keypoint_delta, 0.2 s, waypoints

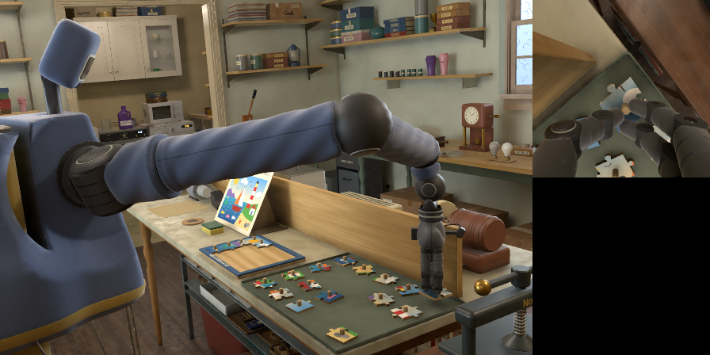R 396 595 1369, -1 100 0, -26 -1 -97, 0, tips 0 -8 176, 15 19 178, -15 8 177. Base. Camera 656, -2 20 98, 100 8 0

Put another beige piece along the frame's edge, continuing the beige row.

R476459513500500502500500502t500503499i500496499m500499500 B500500500
